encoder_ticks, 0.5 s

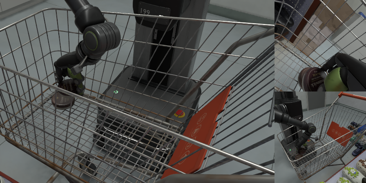R joints 117 30 51 110 99 97 -10, 402 -135 517, 0 0 -100, -19 -98 0, 46, tips 16 6 114, 17 86 112, 7 50 61, -12 46 57, -25 44 52. Torso joints 385. Camera 917 255 1017, -73 -26 -63, -39 92 8
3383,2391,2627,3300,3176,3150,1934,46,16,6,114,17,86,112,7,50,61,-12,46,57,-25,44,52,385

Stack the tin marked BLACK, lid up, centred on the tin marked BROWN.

3436,2464,2585,3408,3077,3122,1828,31,17,18,114,17,77,113,7,50,61,-12,46,56,-25,44,52,385
